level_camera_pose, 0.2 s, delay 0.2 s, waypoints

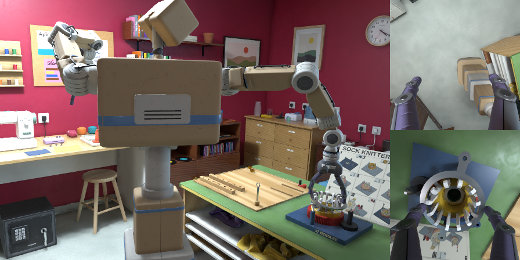R 537 482 1208, 0 100 0, -78 0 63, 112, tips 0 -64 149, 0 64 148. L -520 175 1567, 0 100 0, 97 0 25, 126, tips 0 75 146, 0 -74 147. Base. Camera 1380, 0 19 98, 100 -2 0
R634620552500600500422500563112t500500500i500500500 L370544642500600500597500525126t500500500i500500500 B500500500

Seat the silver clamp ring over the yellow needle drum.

R634622552500600500422500562091t500506501i500485503
